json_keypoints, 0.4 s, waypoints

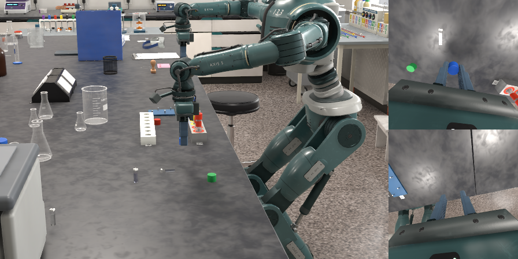R 400 -462 162, -1 0 -100, 0 -100 0, 33. L 469 390 81, 0 0 -100, 0 -100 0, 24. Base. Camera 601 2025 613, -10 -95 -29, -100 10 0
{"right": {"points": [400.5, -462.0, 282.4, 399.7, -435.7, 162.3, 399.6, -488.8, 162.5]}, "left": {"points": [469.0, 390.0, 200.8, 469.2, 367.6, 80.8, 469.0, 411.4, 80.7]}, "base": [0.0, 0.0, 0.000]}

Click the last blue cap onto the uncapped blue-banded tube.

{"right": {"points": [400.2, -462.0, 282.1, 399.5, -435.6, 162.0, 399.4, -488.8, 162.1]}, "left": {"points": [444.6, 244.2, 228.7, 443.8, 225.7, 108.8, 443.7, 261.0, 108.6]}}
